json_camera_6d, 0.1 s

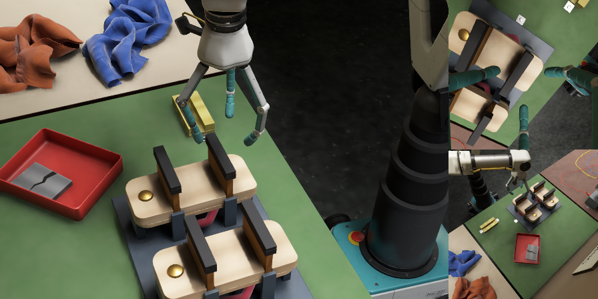R 3 -33 1107, 1 74 67, 92 -27 29, 75, tips 0 -47 199, 37 22 199, -36 22 199. Camera 922, 1 -73 -69
{"arm": {"position": [0.003, -0.033, 1.107], "rotation": [-0.399, -0.615, 0.680, 0.917, -0.272, 0.291], "gripper": 0.075, "thumb": [0.000, -0.047, 0.199], "index": [0.037, 0.022, 0.199], "middle": [-0.036, 0.022, 0.199]}}

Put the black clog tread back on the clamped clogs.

{"arm": {"position": [0.019, -0.071, 1.098], "rotation": [-0.398, -0.616, 0.680, 0.917, -0.274, 0.289], "gripper": 0.081, "thumb": [0.000, -0.047, 0.199], "index": [0.040, 0.024, 0.199], "middle": [-0.040, 0.024, 0.199]}}
